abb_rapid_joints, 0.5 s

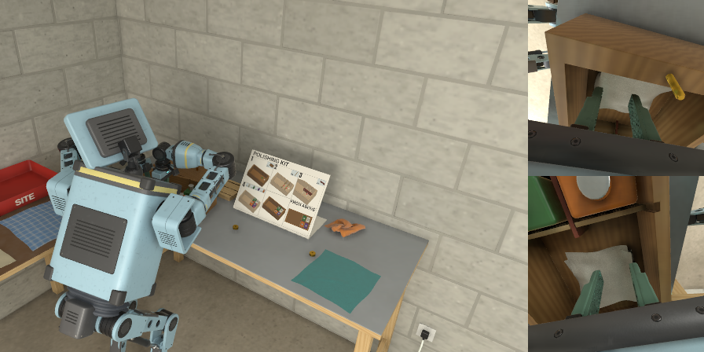R joints 138 8 -90 104 105 -86 7, 400 49 95, 1 5 -100, -100 2 -1, 37. L joints 129 51 -82 126 105 -84 -13, 406 148 92, 0 -26 -97, 100 0 0, 37. Torso joints 329. Base. Camera -1053 -976 1137, 83 30 -48, 37 -93 6
T_ROB_R: MoveAbsJ [138.1,8.3,-89.6,104.1,104.6,-85.9,6.7], vmax, fine, tool0;
T_ROB_R: g_MoveTo 37.2;
T_ROB_L: MoveAbsJ [129.1,50.5,-81.6,126.4,105.0,-83.9,-13.1], vmax, fine, tool0;
T_ROB_L: g_MoveTo 36.5;
Set_torso [328.6];
Set_base [0.0,0.0,0.0];

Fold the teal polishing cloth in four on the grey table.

T_ROB_R: MoveAbsJ [141.3,10.0,-85.2,100.4,109.0,-91.4,2.9], vmax, fine, tool0;
T_ROB_R: g_MoveTo 46.1;
T_ROB_L: MoveAbsJ [133.3,49.0,-77.4,120.4,111.2,-89.7,-15.4], vmax, fine, tool0;
T_ROB_L: g_MoveTo 46.4;
Set_base [0.2,0.0,0.0];
